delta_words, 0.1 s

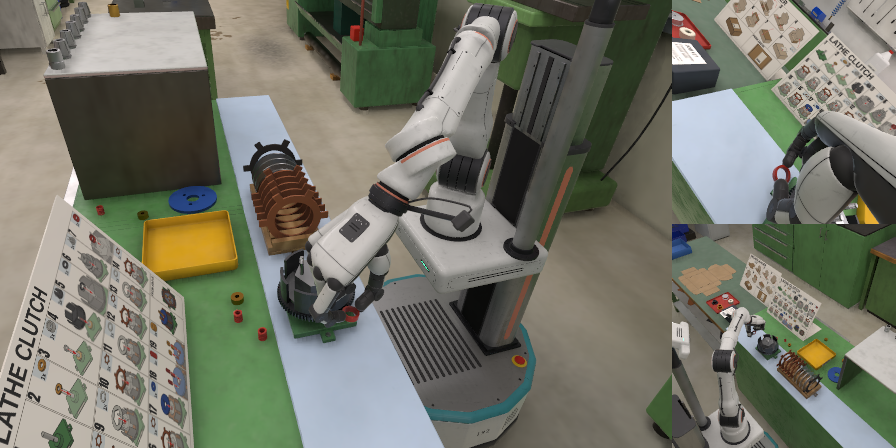R 42 572 537, 1 100 3, -81 3 -58, 11, tips 25 44 154, 25 88 156, 9 64 89, -14 61 79, -31 59 72. Base. Camera 1498, 2 59 81, 100 -4 0

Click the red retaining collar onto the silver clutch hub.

R left 21 up 34 away 26 tipaway 1 cw 14 close 11t500505498i501495498m500500500r499500500l501500500
